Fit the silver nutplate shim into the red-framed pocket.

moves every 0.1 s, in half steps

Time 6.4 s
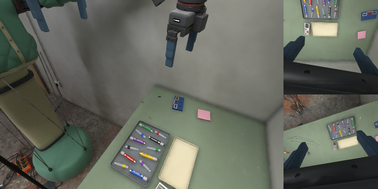C544 R447537355500600500553500585110e362500263 L526560351502600500565499576110e486523471

L486536477498512498500e508556461
L484538476498512498500e506560462
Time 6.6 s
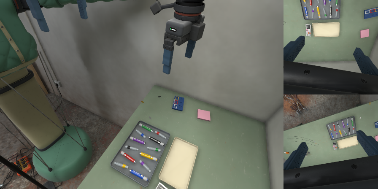C544 R447537354500600500553500585110e362499263 L525564348502600499568499573110e486528469

L484540478498512500500e503562464
Re508512503 L486542479498512500500e501566464
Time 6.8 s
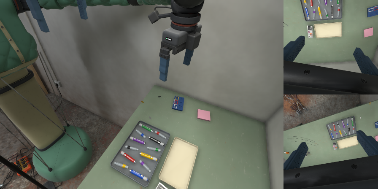C544 R447537354500600500553500585110e362500263 L524569346502600499571499570110e487534468

Re508510503 L488542479498512498500e499568464
L486546481498514498500e497574468
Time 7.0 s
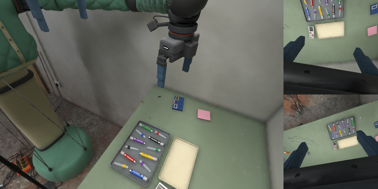C544 R447537355500600500553500585110e362499263 L523574344503600498575499566110e487541466

L484550480496514498500e495580467
L486550483496512498500e493580469
